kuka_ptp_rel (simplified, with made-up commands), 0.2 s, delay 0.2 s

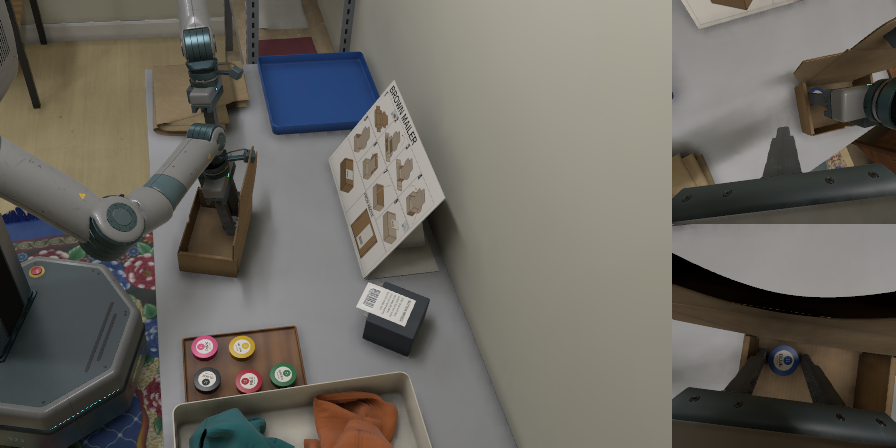R joints 56 8 -85 85 43 -83 77, 592 52 807, 22 0 -98, 1 -100 0, 64. L joints 70 52 -96 121 63 -61 73, 523 194 911, 17 -26 -95, -2 -97 26, 0. Torso joints 820. Base. Camera 837 -1083 2092, 0 67 -74, 99 9 9

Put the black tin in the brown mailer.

R: PTP_REL {A1 1.71, A2 3.14, A3 1.27, A4 5.62, A5 2.13, A6 -2.93, A7 0.96}
